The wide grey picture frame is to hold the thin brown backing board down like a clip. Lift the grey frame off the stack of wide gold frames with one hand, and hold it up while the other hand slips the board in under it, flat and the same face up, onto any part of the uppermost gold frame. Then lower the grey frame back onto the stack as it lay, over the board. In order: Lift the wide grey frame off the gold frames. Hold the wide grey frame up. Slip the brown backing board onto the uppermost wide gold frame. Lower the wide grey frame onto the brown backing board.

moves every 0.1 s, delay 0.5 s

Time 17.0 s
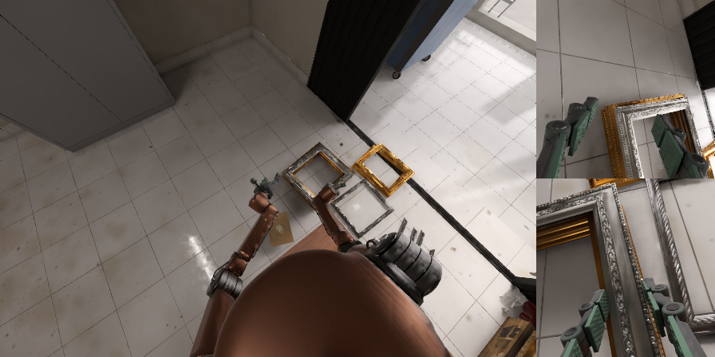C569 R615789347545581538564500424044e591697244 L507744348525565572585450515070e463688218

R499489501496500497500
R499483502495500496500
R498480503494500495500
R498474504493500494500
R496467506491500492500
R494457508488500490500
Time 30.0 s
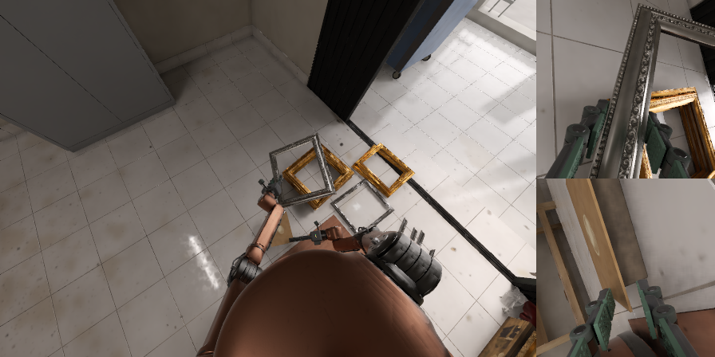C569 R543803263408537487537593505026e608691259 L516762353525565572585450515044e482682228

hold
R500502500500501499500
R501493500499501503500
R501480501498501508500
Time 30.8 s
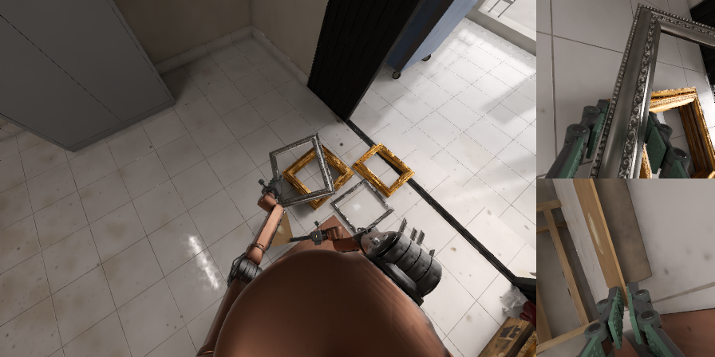C569 R543801263407535487534594505007e607692258 L516762353525565572585450515044e482682228

R501472500498500513500e505497504
Re502498503
hold
hold
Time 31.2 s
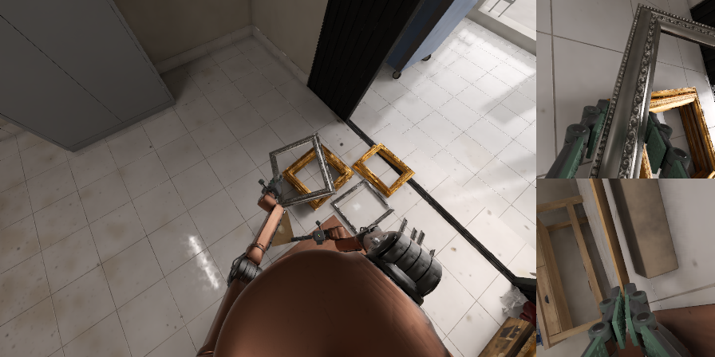C569 R543791263403522487522598503002e610690258 L517762352525565572585450515044e482681228

hold
hold
hold
R505502512501508501500
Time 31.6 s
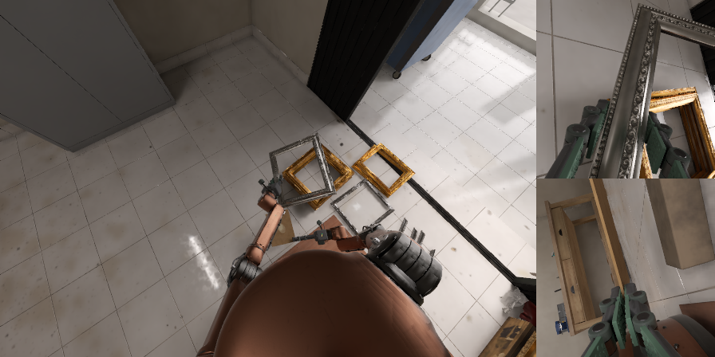C569 R543782263401509486509600501002e612689260 L517762352525565572585450515044e482682228

R510502523501516501500
R515502531501523501500
R516501533501525501500
R517501535501526501500
R516501535501525501500
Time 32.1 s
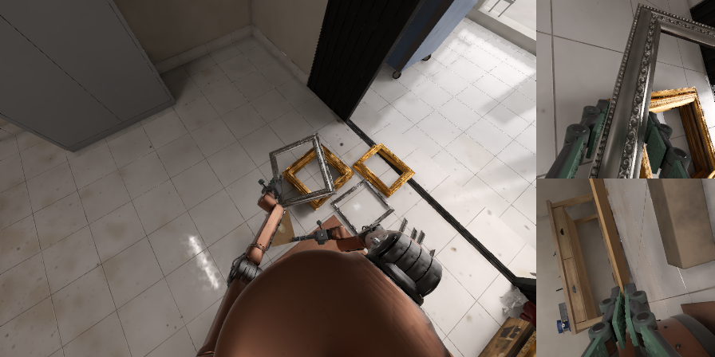C569 R543782263401509486509600501002e612689260 L516762352525565572585450515044e482682228

R516502535501525501500
R517502534501525501500
R517502534501526501500
R517502534501526501500e500500486
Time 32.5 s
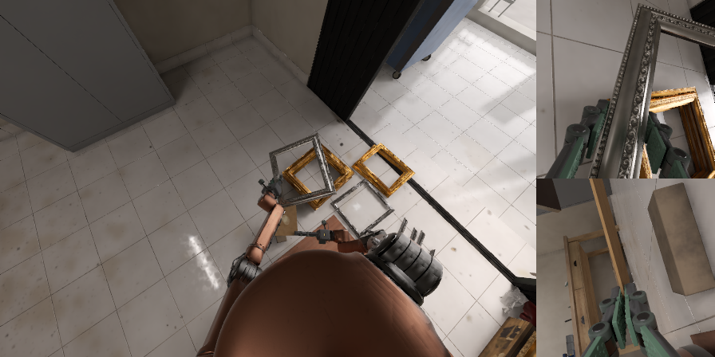C569 R548782273401508511508600500002e613690255 L517762353525565572585450515044e482682228

R517502535501525501500
R517502534501525501500
R517502534501525501500
R517502534501525501500
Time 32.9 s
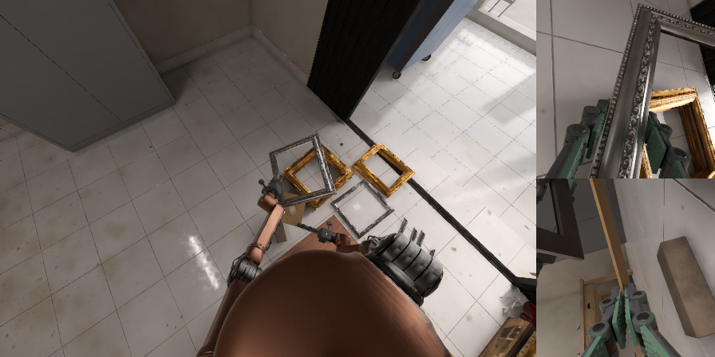C569 R553782285408507538507600498002e613690249 L517762353525565572585450515044e482682228

R517501534501525501500
R517502534501525501500
R517502533500525501500
R517502534500525501500
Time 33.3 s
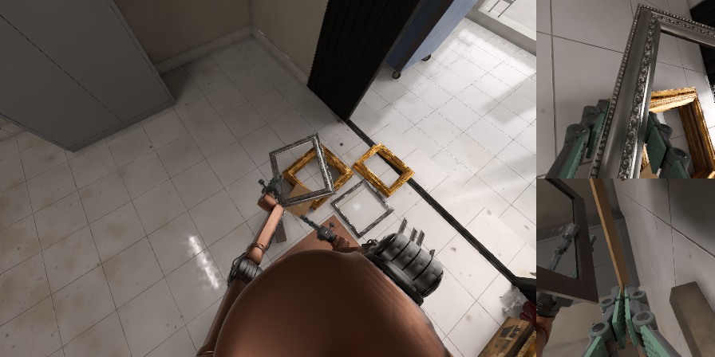C569 R558783297423506563505600497002e612691245 L516762353525565572585450515044e482682228

R517504533500525501500
R516508531499524500500e482506500
R511519522495517499500
R506528513492510498500
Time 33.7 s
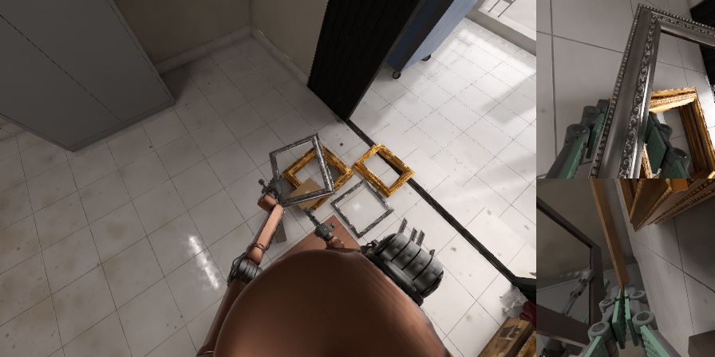C569 R564783308444504583503600497002e609692241 L516762353525565572585450515044e482682228

R503531505490504497500
R501527502491501497500
R500518500
R500513499
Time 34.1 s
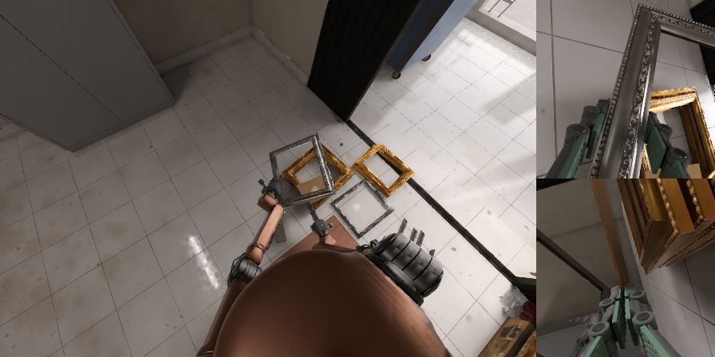C569 R569784319469505595501600495002e603694240 L517762353525565572585450515044e482681228

hold
R500507499496500499500
hold
hold
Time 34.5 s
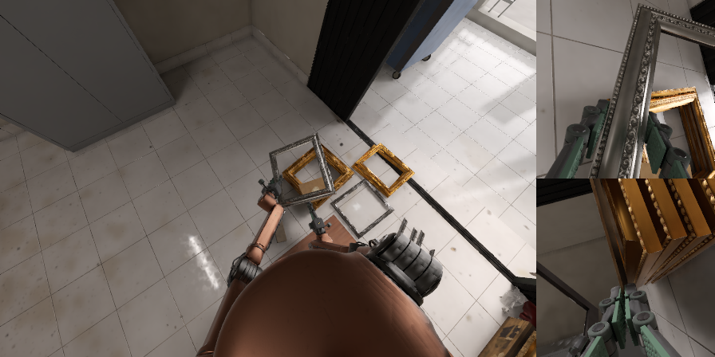C569 R570792322474513596503599488002e597696243 L516762353525565572585450515044e482682228

hold
hold
R501507499497499499522
hold
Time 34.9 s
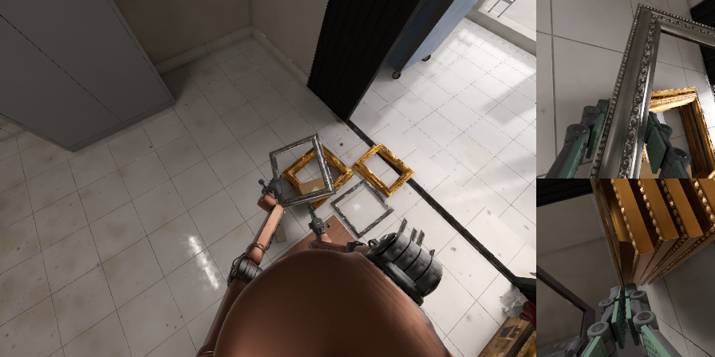C569 R570793321475514596504599486003e595696243 L517762353525565572585450515044e482682228

hold
R500502500498500500500
hold
hold
R502501494
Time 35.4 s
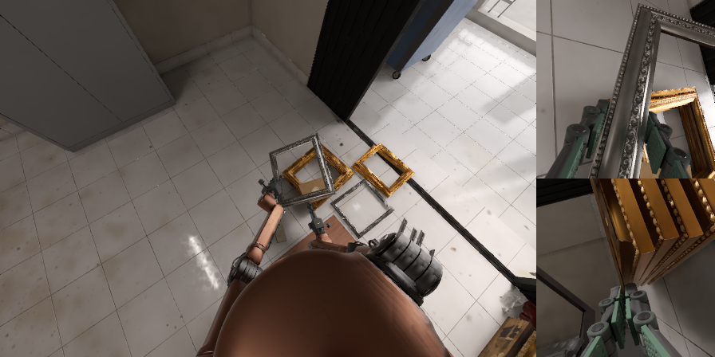C569 R570793321475514596504599486003e596696243 L517762353525565572585450515044e482682228

R505499484
R506498479e515495487
Re513496494
Re510497504
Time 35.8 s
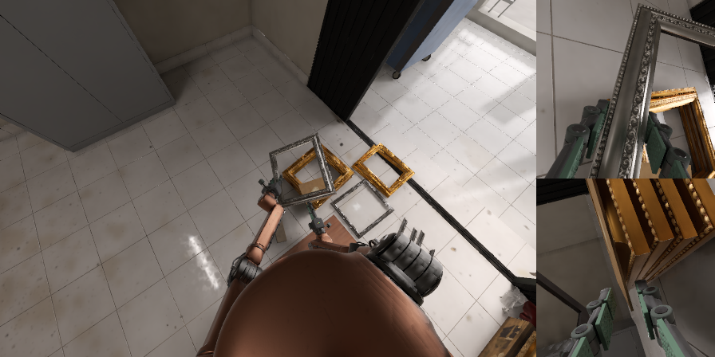C569 R570794321474517595504599484028e598696242 L517762353525565572585450515044e482682228

R502500493500499500540
R507495478500498500540
R512489463499496499540
R515480461498489497536
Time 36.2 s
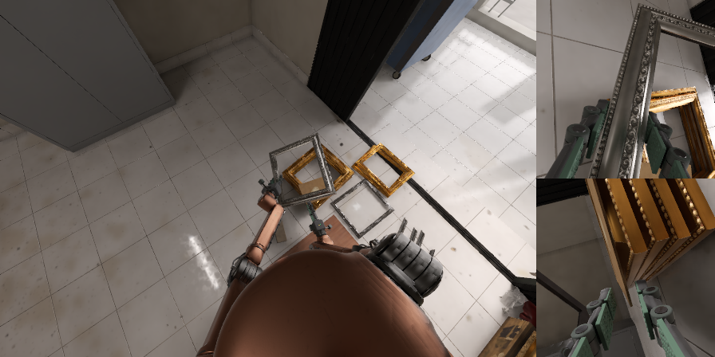C569 R571794317475518595505598483028e600695239 L517762353525565572585450515044e482682228

R515472469497483495500
R514467477497478493500e576456496
R512465480496476493500
R511463481496476492500
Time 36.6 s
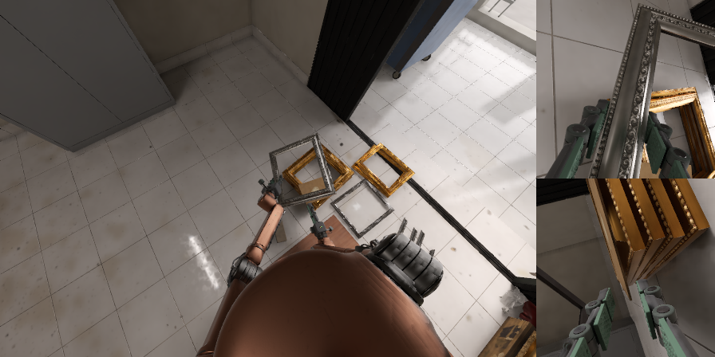C569 R572793313474518595505598483034e604694239 L516762353525565572585450515044e482681228

R508462481497476492500
R505459480498476491500
R501456479500477490500e550442515
R497452477501478488500
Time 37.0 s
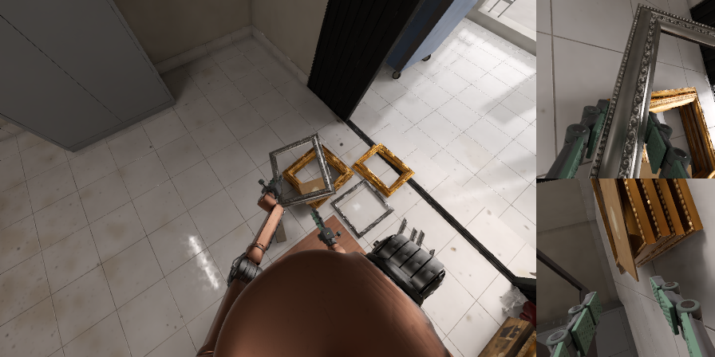C569 R577785302461523589512597481069e624684232 L516762353525565572585450515044e482681228

R493448476503479487500
R490446476504479487500
R488446478504479487500e530439499
R487447483505480486500e525442495
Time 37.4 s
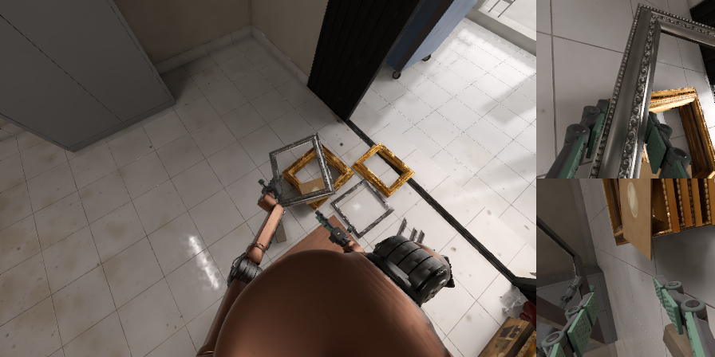C569 R580772296442531575527594482070e645667235 L516762353525565572585450515044e482682228

R486448488505482485500e518448475 Le496502498
R484450496506483484500e507460445
R484451504507484483500e493477419
R487454512508486482500e480494408
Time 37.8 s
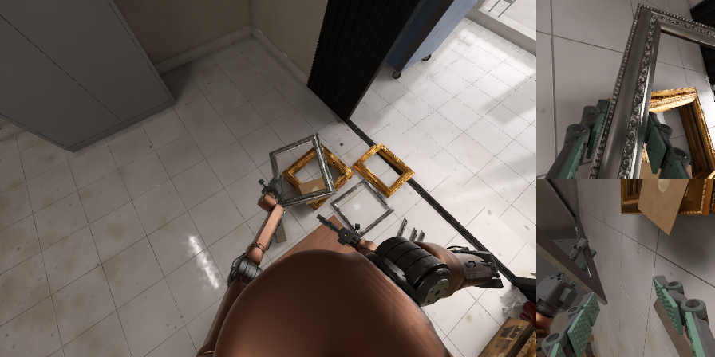C569 R579755288431540560545589492070e659647238 L516762353525565572585450515044e482682228

R490458518509487481500e473508422
R493461523509489480500e475514445 Le496501498
R493464526509490480500e483515471
R495469528508492480500e499508504
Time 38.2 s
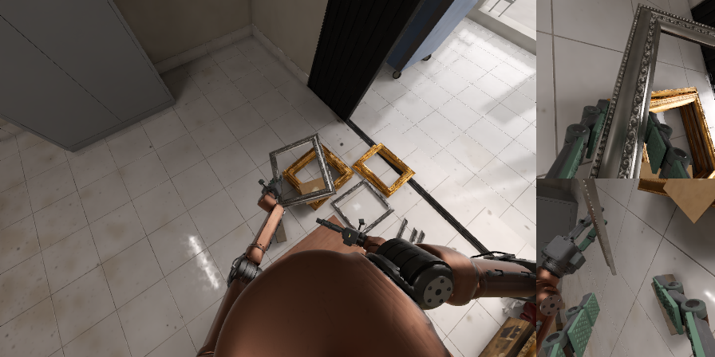C569 R574738284428551547560579507070e666629231 L516762352525565572585450515044e482682227

R496474530507494482500e516495540
R497478536508495482500e526486571
R497481543509496481500e527481594
R498484552510497479500e519482608
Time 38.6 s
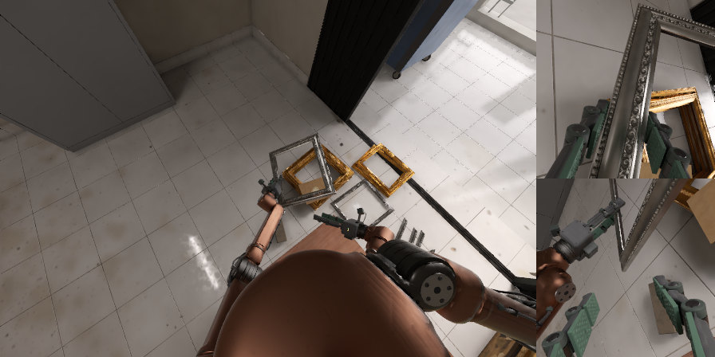C569 R569723289433562541573563525070e660629207 L516762353525565572585450515044e482681228

R501486558510499478500e508483612
R503488561510500478500e495487607
R503490562510501478500
R504493559509502477500
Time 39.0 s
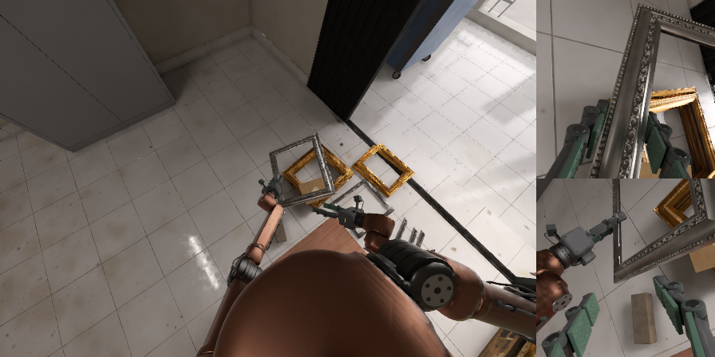C569 R567713299445573541583543536070e663629216 L516762353525565572585450515044e482682228

R505496556509504477500
R506499552508507477500
R506502548508509478500e464532558
R507504545507511478500e462541549
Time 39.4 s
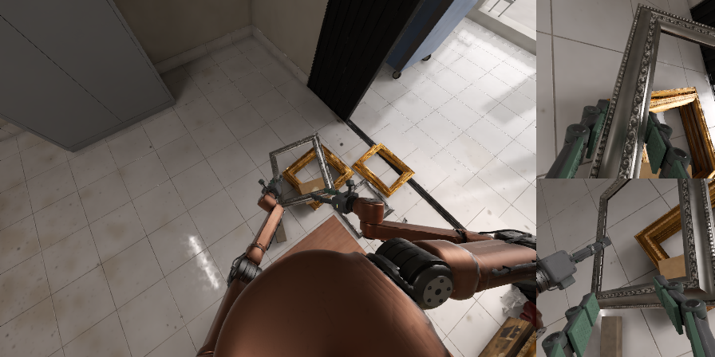C569 R567708316462580547589517542070e667622252 L516762352525565572585450515044e482682228

R506506542507512479500e458548541
R505507540506512479500e455550536
R504507539506513480500
R503505531505510484500
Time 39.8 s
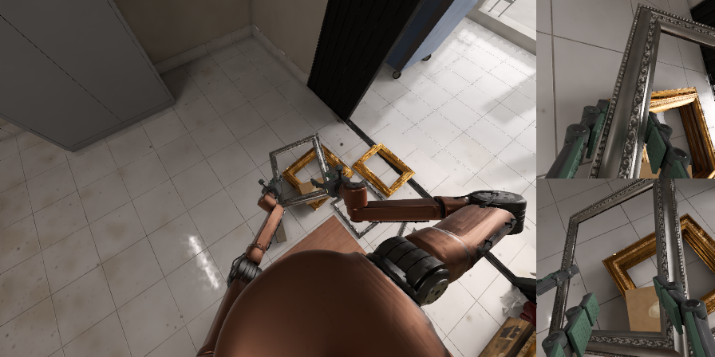C569 R568706335485581557592490538070e660624278 L516762352525565572585450515044e482682227

R502503518503506490500
hold
hold
R501501500
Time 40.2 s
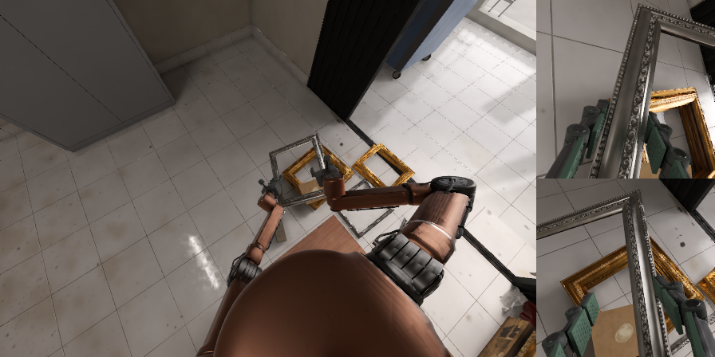C569 R570708350513576563590465525070e647638292 L516762352525565572585450515044e482682228

hold
R502504502500500500490
R507514507
R513525512
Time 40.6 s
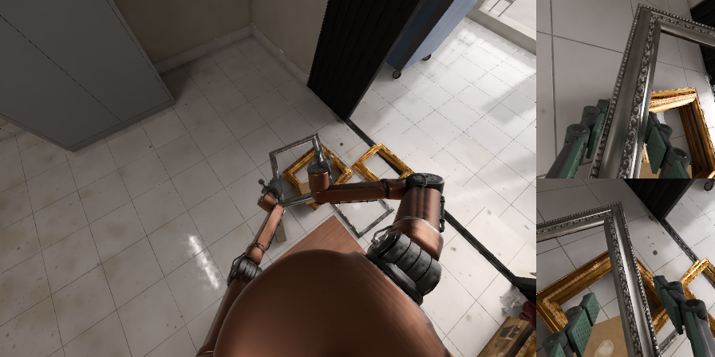C569 R570709357529571564586451515070e637647298 L516762352525565572585450515044e482681228

R517533515
R517533514
R515526510
R511519506
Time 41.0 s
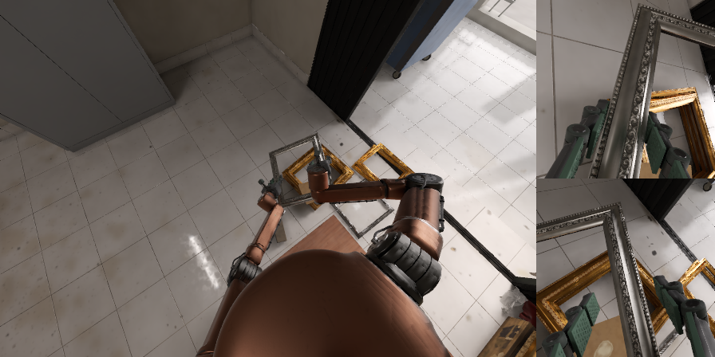C569 R570710358529571564586451515070e637647298 L516762352525565572585450515044e482681228

R507512503
hold
hold
hold
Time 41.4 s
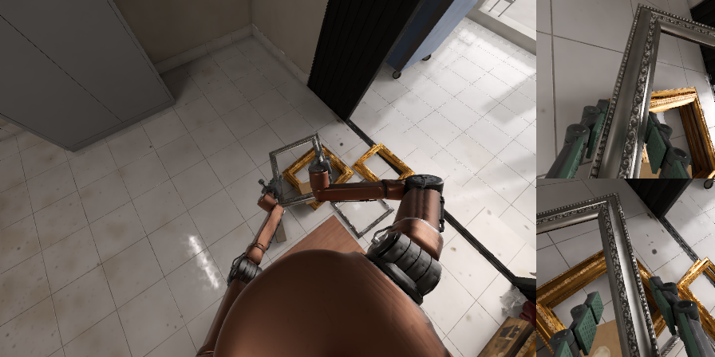C569 R575719362530571564585450515060e638648297 L516762352525565572585450515044e482681228

R501500500500500501460
R501500500500500501460
R500501500500500500460
R500501499500500500460
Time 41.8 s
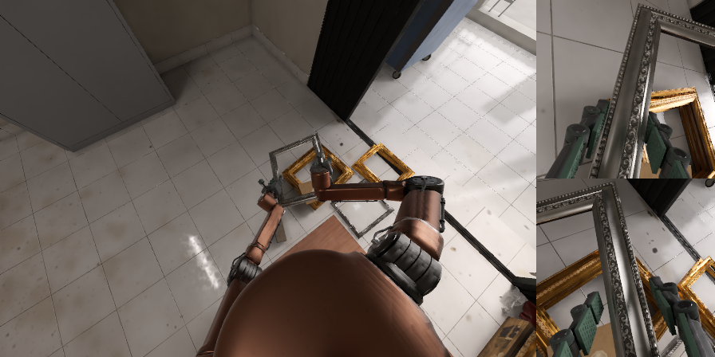C569 R577724364530571564586450515060e638648296 L516762352525565572585450515044e482682228

R500501500500500500460
R501501500500500500490
R501501500500500500490
R501501500500500500490
